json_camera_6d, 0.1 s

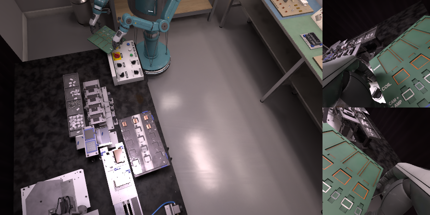R -511 -610 1696, 0 47 88, -64 67 -36, 36, tips 9 12 124, 13 83 125, 6 43 73. L -333 -479 1644, -11 40 91, 60 -71 38, 34, tips 10 -14 124, 13 -82 125, 6 -44 73. Base. Camera 1634, 6 -44 -89
{"right": {"position": [-0.511, -0.610, 1.696], "rotation": [0.765, 0.568, -0.303, -0.644, 0.673, -0.364], "gripper": 0.036, "thumb": [0.009, 0.012, 0.124], "index": [0.013, 0.083, 0.125], "middle": [0.006, 0.043, 0.073]}, "left": {"position": [-0.333, -0.479, 1.644], "rotation": [-0.796, -0.585, 0.159, 0.596, -0.707, 0.382], "gripper": 0.034, "thumb": [0.010, -0.014, 0.124], "index": [0.013, -0.082, 0.125], "middle": [0.006, -0.044, 0.073]}, "base": [0.000, 0.000, 0.000]}

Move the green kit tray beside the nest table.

{"right": {"position": [-0.506, -0.607, 1.693], "rotation": [0.771, 0.556, -0.309, -0.636, 0.677, -0.369], "gripper": 0.037, "thumb": [0.015, 0.011, 0.125], "index": [0.015, 0.083, 0.125], "middle": [0.006, 0.043, 0.073]}, "left": {"position": [-0.338, -0.485, 1.643], "rotation": [-0.785, -0.600, 0.155, 0.608, -0.697, 0.382], "gripper": 0.038, "thumb": [0.015, -0.012, 0.125], "index": [0.015, -0.083, 0.125], "middle": [0.006, -0.044, 0.073]}, "base": [0.005, 0.056, -0.031]}
